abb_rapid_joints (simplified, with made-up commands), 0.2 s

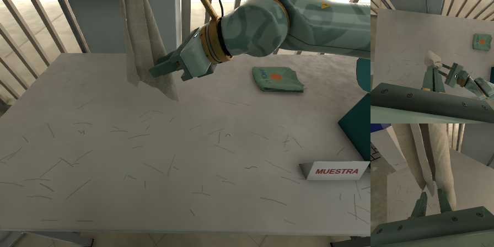R joints 115 33 -91 110 -103 39 4, 546 54 208, 30 80 -53, 94 -35 0, 27. L joints 153 17 -94 69 158 -128 91, 553 95 422, 34 0 -94, -14 -99 -5, 2. Torso joints 187. Base. Head 0 50. Camera 214 0 414, 64 0 -77, 0 -100 0
T_ROB_R: MoveAbsJ [115.3,32.8,-91.2,110.1,-103.2,38.8,3.9], v10, fine, tool0;
T_ROB_R: g_MoveTo 27.0;
T_ROB_L: MoveAbsJ [152.6,17.0,-94.4,69.1,158.4,-127.7,90.8], v10, fine, tool0;
T_ROB_L: g_MoveTo 1.9;
Set_torso [187.2];
Set_base [0.0,0.0,0.0];
Set_head [0.0,49.9];

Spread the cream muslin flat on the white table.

T_ROB_R: MoveAbsJ [115.0,32.6,-91.3,109.4,-102.8,38.7,3.0], v20, fine, tool0;
T_ROB_L: g_MoveTo 0.0;
Set_base [0.0,0.2,0.0];
Set_head [0.1,49.8];
